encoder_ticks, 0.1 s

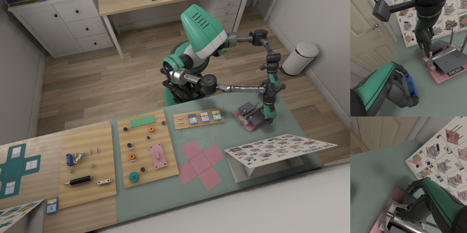R joints 123 -9 -82 29 73 -88 43, 711 31 60, -22 0 -98, 97 -12 -22, 53, tips 14 12 124, 24 80 125, 6 81 125, -10 43 56, -22 42 51. L joints 115 58 -73 105 82 -73 48, 608 165 71, -3 -25 -97, -100 10 1, 44, tips 15 -6 125, 15 -85 125, 6 -45 62, -10 -43 56, -22 -42 51. Torso joints 92. Base. Camera 757 -658 1021, -36 24 -90, 61 79 -4
3453,1946,1114,2377,2877,1051,2542,53,14,12,124,24,80,125,6,81,125,-10,43,56,-22,42,51,3355,2702,1212,3243,2979,1212,2595,44,15,-6,125,15,-85,125,6,-45,62,-10,-43,56,-22,-42,51,92,0,0,2048

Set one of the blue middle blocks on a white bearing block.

3450,1951,1113,2388,2876,1051,2547,38,16,28,122,23,72,125,6,74,124,-10,43,55,-21,41,51,3355,2703,1212,3243,2979,1212,2595,29,17,-37,121,17,-55,120,6,-45,63,-10,-43,56,-22,-42,51,92,0,0,2048
